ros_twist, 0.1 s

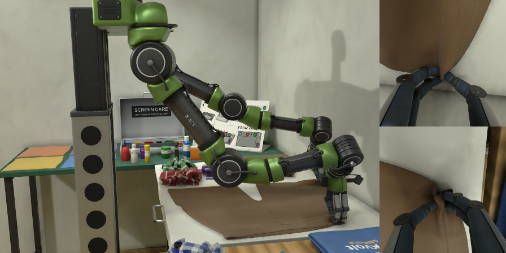R 632 -266 819, 3 -2 -100, 0 -100 2, 12, tips 0 -18 145, 12 10 147, -12 13 147. L 751 90 819, 15 -3 -99, 0 100 -3, 4, tips 0 10 146, 12 -14 146, -12 -8 147. Base. Camera 23 -1421 1326, 13 98 -17, 99 -14 -2

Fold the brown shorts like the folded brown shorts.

right_twist: {linear: {x: -0.004, y: 0.002, z: -0.005}, angular: {x: 0.00, y: 0.00, z: 0.00}}
right_gripper: {position: 0.007}
right_thumb: {thumb_x: 0.000, thumb_y: 0.000, thumb_z: 0.000}
right_index: {index_x: 0.000, index_y: -0.017, index_z: -0.003}
right_middle: {middle_x: 0.000, middle_y: -0.011, middle_z: 0.001}
left_twist: {linear: {x: 0.002, y: 0.000, z: 0.004}, angular: {x: 0.00, y: 0.00, z: 0.00}}
left_gripper: {position: 0.000}
left_thumb: {thumb_x: 0.000, thumb_y: -0.013, thumb_z: 0.001}
left_index: {index_x: 0.000, index_y: 0.000, index_z: 0.000}
left_middle: {middle_x: 0.000, middle_y: 0.000, middle_z: 0.000}
cmd_vel: {linear: {x: 0.000, y: 0.000}, angular: {z: 0.00}}
